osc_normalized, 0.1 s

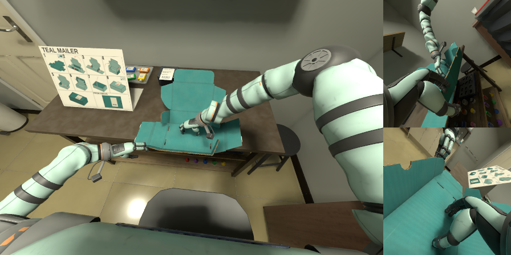R 440 57 15, 0 2 -100, 14 99 2, 58, tips 9 2 104, 17 73 105, 3 73 105. L 307 251 44, 21 -33 -92, -48 79 -39, 40, tips 13 -11 105, 17 -67 105, 4 -60 104. Base. Head 6 50. Camera 125 11 558, 54 6 -84, 10 -99 -1

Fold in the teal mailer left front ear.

[0.000, 0.000, 0.000, 0.000, 0.000, 0.000, -0.08, 0.008, 0.007, 0.005, 0.000, 0.000, 0.000, 0.000, 0.000, 0.000, 0.065, -0.089, 0.018, 0.000, 0.000, 0.000, -0.10, 0.000, 0.000, 0.000, 0.000, 0.000, 0.000, 0.000, -0.007, 0.001, 0.000, 0.000, 0.000, 0.000, 0.000]
